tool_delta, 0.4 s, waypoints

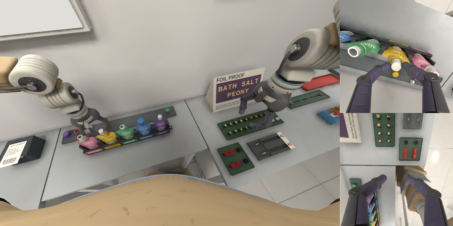R 278 343 218, 0 100 0, 26 0 -96, 41, tips 0 -29 146, 0 28 147. L -322 480 234, 0 100 0, -80 0 -60, 21, tips 0 19 146, 0 -19 147. Base. Head 0 55. Camera 643, 0 82 57, 100 0 0

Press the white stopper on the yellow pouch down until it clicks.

R500500500500500500501i500501500 L500500484500500500502t500501500i500499500 B500500500 E500500
